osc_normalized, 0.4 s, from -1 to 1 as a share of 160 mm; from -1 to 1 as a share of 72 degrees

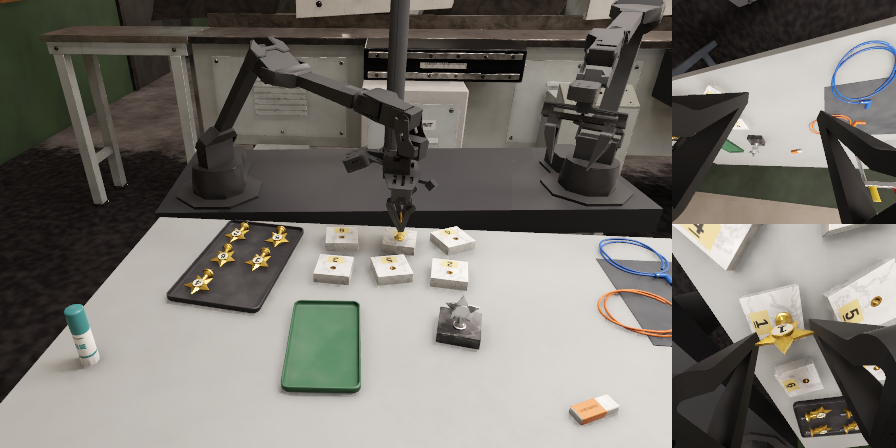R 367 -51 65, 0 -2 -100, 98 -17 0, 48. L 302 287 160, 31 -22 -93, 58 81 0, 66. Camera 1206 -180 526, -87 0 -49, 1 100 0

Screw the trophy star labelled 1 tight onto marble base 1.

[0.004, -0.001, 0.012, -0.003, -0.005, -0.243, -1.00, 0.000, 0.000, 0.000, 0.000, 0.000, 0.000, -1.00]
